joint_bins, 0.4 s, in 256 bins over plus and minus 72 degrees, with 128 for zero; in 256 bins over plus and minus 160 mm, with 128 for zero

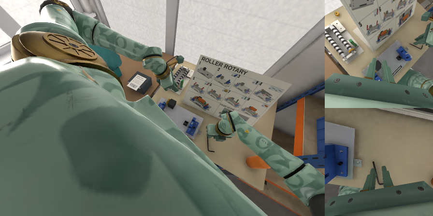R joints 59 8 -100 78 -146 86 9, 376 -3 38, 1 -2 -100, 70 -72 2, 18. L joints 48 82 -78 132 -144 51 14, 352 288 195, 41 -28 -87, -57 -82 0, 17. Torso joints 494. Base. Head 50 62. Camera 66 50 663, 30 36 -88, 77 -64 0

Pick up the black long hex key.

126 127 127 127 127 127 130 43 128 128 128 128 128 128 128 39 128 128 128 128 128 128
